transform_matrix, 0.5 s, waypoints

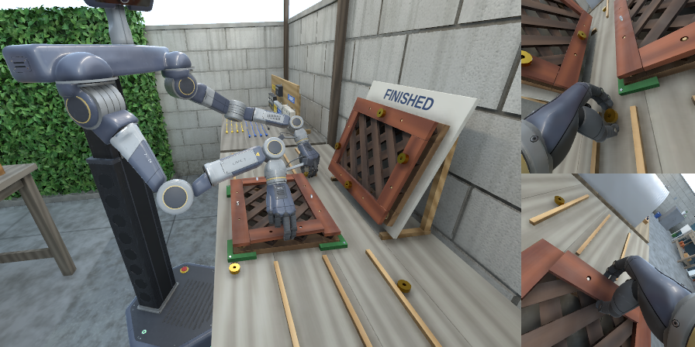R 556 -144 64, 1 2 -100, 36 -93 -1, 45, tips 15 15 125, 24 75 125, 6 75 125, -10 43 56, -22 42 51. L 584 348 17, 0 0 -100, -68 74 0, 38, tips 15 -20 124, 24 -73 125, 6 -73 125, -10 -40 67, -21 -39 59. Base. Camera 638 -739 536, -22 87 -43, 97 23 -4
right matrix: 0.931 0.364 0.006 0.556 0.364 -0.931 0.015 -0.144 0.011 -0.012 -1.000 0.064; gripper: 0.045; thumb: 0.015 0.015 0.125; index: 0.024 0.075 0.125; middle: 0.006 0.075 0.125; ring: -0.010 0.043 0.056; little: -0.022 0.042 0.051
left matrix: -0.736 -0.677 0.004 0.584 -0.677 0.736 0.003 0.348 -0.005 -0.001 -1.000 0.017; gripper: 0.038; thumb: 0.015 -0.020 0.124; index: 0.024 -0.073 0.125; middle: 0.006 -0.073 0.125; ring: -0.010 -0.040 0.067; little: -0.021 -0.039 0.059
base: 0.000 0.000 0.000

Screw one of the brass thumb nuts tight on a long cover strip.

right matrix: 0.934 0.355 -0.038 0.557 0.355 -0.935 -0.002 -0.144 -0.036 -0.011 -0.999 0.052; gripper: 0.030; thumb: 0.016 0.031 0.123; index: 0.023 0.068 0.124; middle: 0.006 0.067 0.123; ring: -0.011 0.042 0.057
left matrix: -0.736 -0.677 0.003 0.584 -0.677 0.736 0.003 0.348 -0.004 0.000 -1.000 0.017; gripper: 0.021; thumb: 0.015 -0.028 0.124; index: 0.024 -0.064 0.125; middle: 0.006 -0.065 0.125
